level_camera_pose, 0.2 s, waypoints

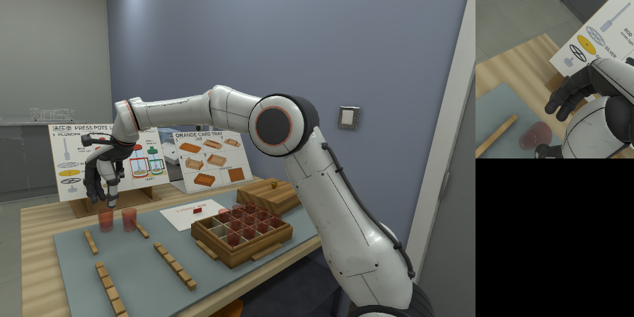R -386 313 695, 1 100 -1, -83 2 56, 49, tips 21 31 177, 34 101 178, 9 102 178, -14 57 94, -31 55 85. Base. Camera 1278, 1 23 97, 100 -6 0
R403578424501600499417502556049t500500500i500500500m500500500r500500500l500500500 B500500500

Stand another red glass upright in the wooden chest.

R403581424500600500417501556050t500499500l501500499
